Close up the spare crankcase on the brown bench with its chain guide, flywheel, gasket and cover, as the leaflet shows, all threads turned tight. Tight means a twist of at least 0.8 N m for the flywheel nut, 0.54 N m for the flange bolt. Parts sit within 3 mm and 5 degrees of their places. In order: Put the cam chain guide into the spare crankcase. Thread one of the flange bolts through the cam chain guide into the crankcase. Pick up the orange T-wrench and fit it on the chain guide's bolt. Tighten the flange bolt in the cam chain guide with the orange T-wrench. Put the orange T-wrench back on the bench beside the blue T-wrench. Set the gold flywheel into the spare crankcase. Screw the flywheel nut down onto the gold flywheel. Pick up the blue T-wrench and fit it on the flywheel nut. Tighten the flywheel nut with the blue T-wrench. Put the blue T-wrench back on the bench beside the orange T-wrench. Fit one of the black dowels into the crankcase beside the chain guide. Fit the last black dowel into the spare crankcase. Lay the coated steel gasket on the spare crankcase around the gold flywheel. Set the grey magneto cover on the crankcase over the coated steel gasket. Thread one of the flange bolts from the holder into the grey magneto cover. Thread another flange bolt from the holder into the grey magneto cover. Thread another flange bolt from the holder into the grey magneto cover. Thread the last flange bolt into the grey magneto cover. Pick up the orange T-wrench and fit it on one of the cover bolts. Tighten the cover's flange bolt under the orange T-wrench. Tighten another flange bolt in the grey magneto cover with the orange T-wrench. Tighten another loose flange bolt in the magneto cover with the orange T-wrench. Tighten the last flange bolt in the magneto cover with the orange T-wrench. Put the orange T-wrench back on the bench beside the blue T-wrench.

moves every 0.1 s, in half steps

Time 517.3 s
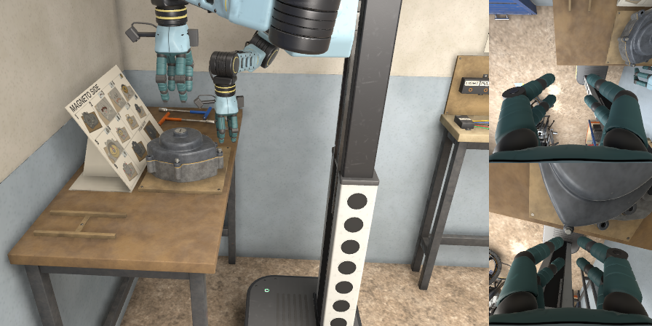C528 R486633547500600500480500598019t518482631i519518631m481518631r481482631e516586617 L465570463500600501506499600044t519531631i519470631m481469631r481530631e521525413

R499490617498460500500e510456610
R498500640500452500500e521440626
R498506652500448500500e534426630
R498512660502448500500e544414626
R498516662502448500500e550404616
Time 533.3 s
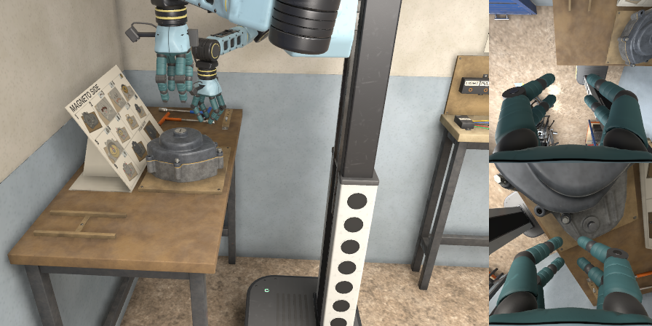C528 R471631580500600500412500548020t518482631i519518631m481518631r481482631e514570641 L465570464500600501506499600044t519531631i519470631m481469631r481530631e521525413

R522506630500478500500e556432586
R525516644500476500500e563422583
R527522652500474500500
R527526654500474500500
R525530652502474500500
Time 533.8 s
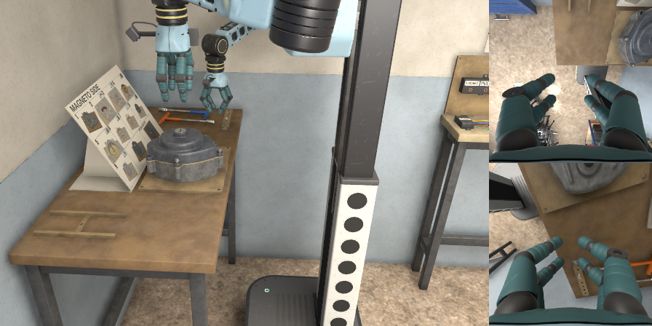C528 R476635611500600499405500531020t518481631i519518631m481519631r481482631e527554659 L465570464500600501506499600044t519531631i519470631m481469631r481530631e521525413

R524532650502476500500
R524534648502476500500
R523534644500476500500
R523534632500478500500
R519536617500480500500
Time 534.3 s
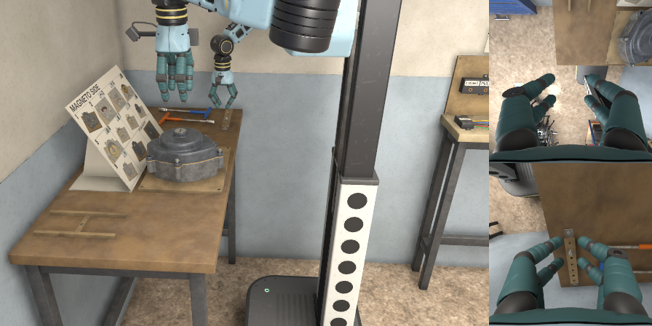C528 R481643641500600499401500514020t518481631i519518631m481519631r481482631e536542664 L465570464500600501506499600044t519531631i519470631m481469631r481530631e521525413

R517536599502484502500
R513536579502486502500
R512534557
R508530535
R506522519
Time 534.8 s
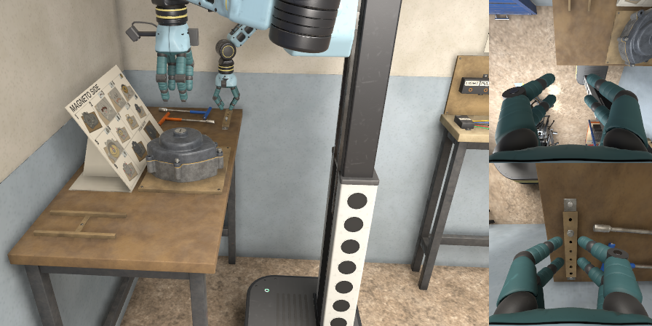C528 R483650655500600500400500507020t518481631i519518631m481519631r481482631e537542665 L465570464500600501506499600044t519531631i519470631m481469631r481530631e521525413

R504514507
R502506502
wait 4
R502498498
hold
R502498498
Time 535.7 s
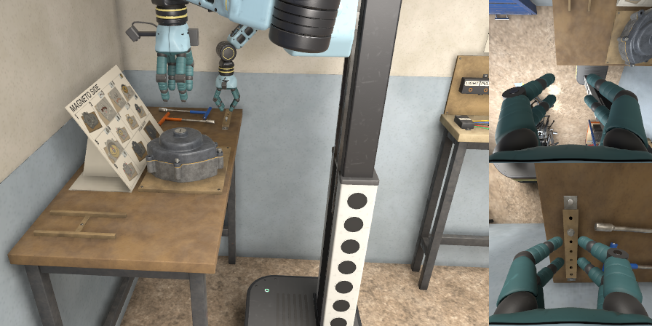C528 R483652655500600500400500507020t518481631i519518631m481519631r481482631e537543664 L465570464500600501506499600044t519531631i519470631m481469631r481530631e521525413

hold
hold
R502510500
R502522500
R502532498
R502532498
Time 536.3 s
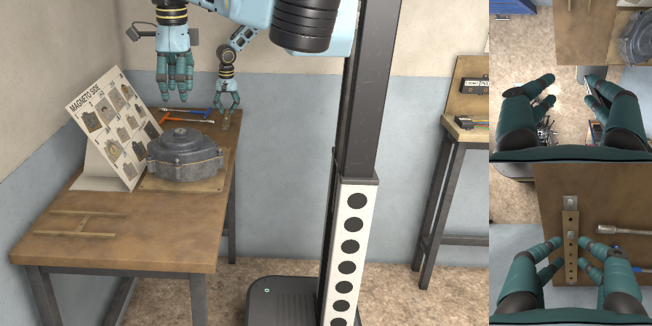C528 R483655655500600500400500507020t518481631i519518631m481519631r481482631e536545664 L465570464500600501506499600044t519531631i519470631m481469631r481530631e521525413

R502524498
hold
R500504500
hold
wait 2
R502502500
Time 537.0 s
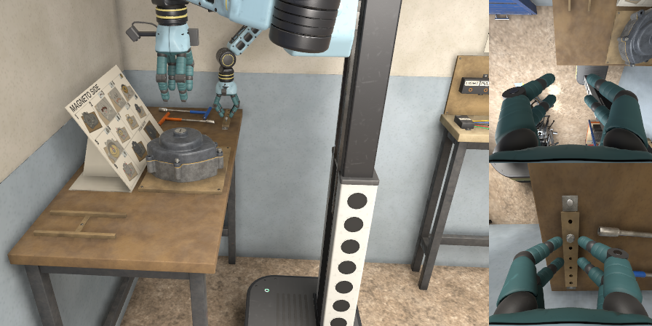C528 R483658655500600500400500507020t518481631i519518631m481519631r481482631e536548663 L465570464500600501506499600044t519531631i519470631m481469631r481530631e521525413

R502504500
R502506502
R502508502
R502508500
R502510500
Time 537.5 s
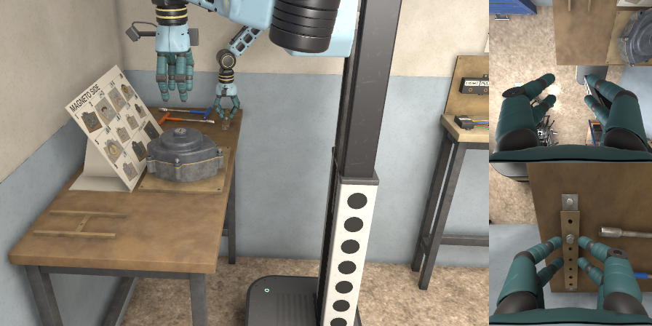C528 R483659655500600500400500507020t518481631i519518631m481519631r481482631e535549662 L465570464500600501506499600044t519531631i519470631m481469631r481530631e521525413

hold
hold
hold
Rt500506500i500494500m500495500r500506500
hold
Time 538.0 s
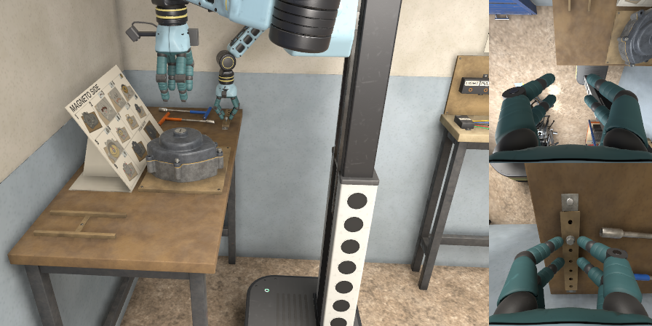C528 R483660655500600500400500507015t518484631i519516631m481517631r481484631e535549662 L465570464500600501506499600044t519531631i519470631m481469631r481530631e521525413

Rt500506500i500494500m500495500r500506500
Rt500506500i500494500m500495500r500506500
Rt500504500i500496500m500495500r500506500
Rt500500499i500499500m500495500r500506500
Ri500499499m500495500r500506500
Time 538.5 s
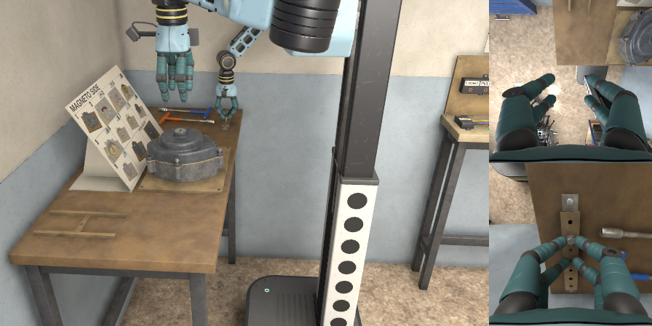C528 R483660655500600500400500507009t518488631i519513632m481510631r481493631e535549662 L465570464500600501506499600044t519531631i519470631m481469631r481530631e521525413

Rm500495500
Rt500502499i500496498m500499499r500502499
Rt500505499i500491497m500494497r500506497
Rt500507498i500489496m500492496r500508495
hold
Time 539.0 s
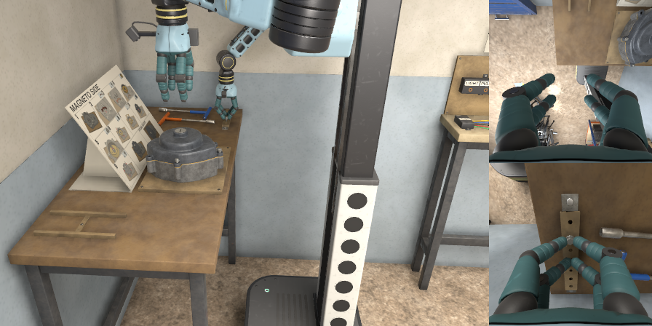C528 R483660655500600500400500507006t518489631i519511631m481508631r481495631e535549662 L465570464500600501506499600044t519531631i519470631m481469631r481530631e521525413

Ri500491497
Rr500507497
hold
hold
R502492500
R502484500
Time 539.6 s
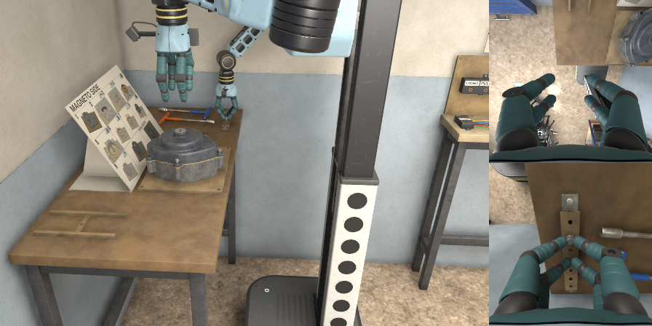C528 R483660655500600500400500507006t518489631i519511631m481507631r481495631e535549662 L465570464500600501506499600044t519531631i519470631m481469631r481530631e521525413

R502478500
R502476500
R502476498
R499472496
R492462483500496500500
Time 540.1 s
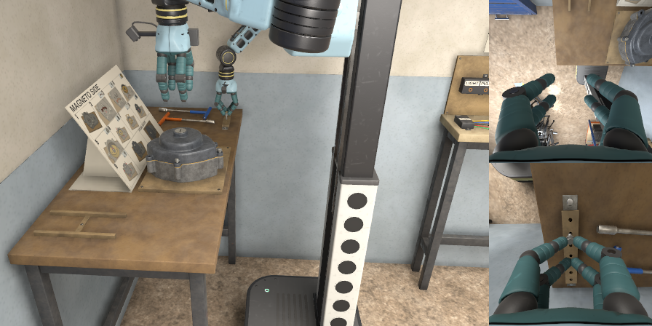C528 R483656655500600500400500507006t518489631i519511632m481507631r481495631e536546663 L465570464500600501506499600044t519531631i519470631m481469631r481530631e521525413

R480448465500492500500
R464442436500484500500
R449440409500476498500
R434442385500472498500
R425446371498468500500e446542477
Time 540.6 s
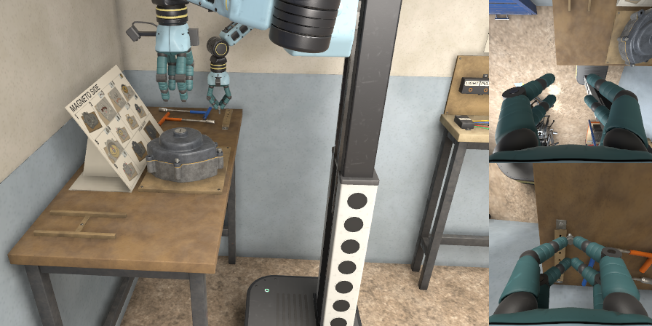C528 R475644641500600500400500494006t518489631i519511632m481507631r481495631e534546663 L465570464500600501506499600044t519531631i519470631m481469631r481530631e521525413

R419450364498468500500e432550468
R417454363500466500500
R416458361500466500500
R418462360500466500500
R416466361498468500500
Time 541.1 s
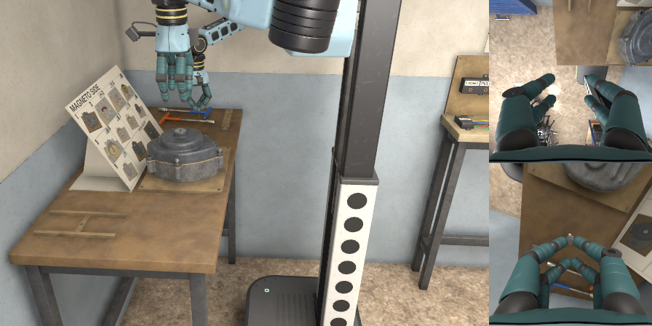C528 R457634612500600500405501470006t518489631i519511632m481507631r481495631e517557654 L465570464500600501506499600044t519531631i519470631m481469631r481530631e521525413

R416468359498468500500
R416474361500468502500
R417478363500468502500
R421486372500470502500
R428494385498472502500
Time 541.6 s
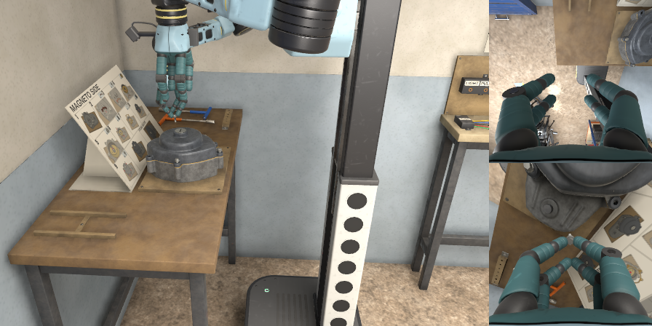C528 R438629583501600500414501449006t518489631i519511632m481507631r481495631e496564632 L465570464500600501506499600044t519531631i519470631m481469631r481530631e521525413

R440504403498476502500
R452512420498480502500
R465522444
R478526466498494502500
R488522484
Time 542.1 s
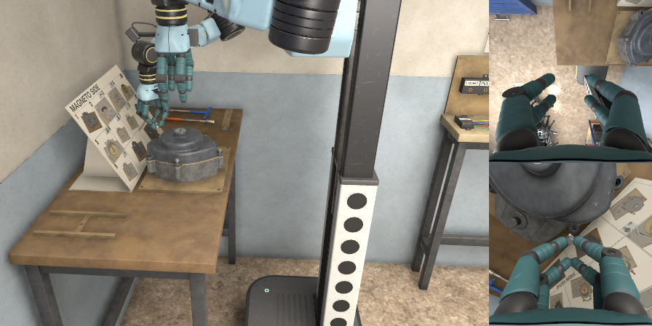C528 R428632566501600500421501438006t518489631i519511632m481507631r481495631e487563613 L465570464500600501506499600044t519531631i519470631m481469631r481530631e522525413

R497514495
R500506500
hold
hold
hold
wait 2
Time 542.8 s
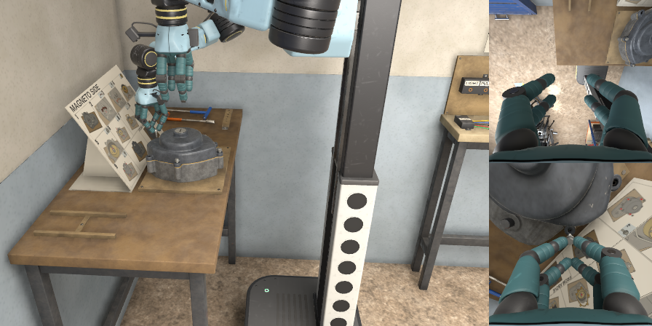C528 R427634565500600500422500438006t518489631i519511632m481507631r481495631e487564611 L465570464500600501506499600044t519531631i519470631m481469631r481530631e522525413

R503500505
hold
hold
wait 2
R502502502
R502506502
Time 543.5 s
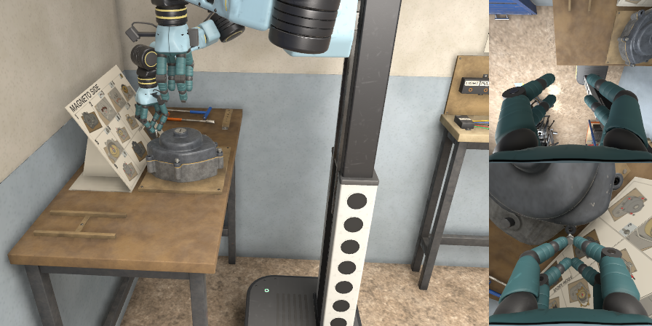C528 R427634566500600500421500438006t518489631i519511632m481507631r481495631e487564612 L465570464500600501506499600044t519531631i519470631m481469631r481530631e522525413

R503508503
hold
hold
hold
R502498502
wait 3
R504502499
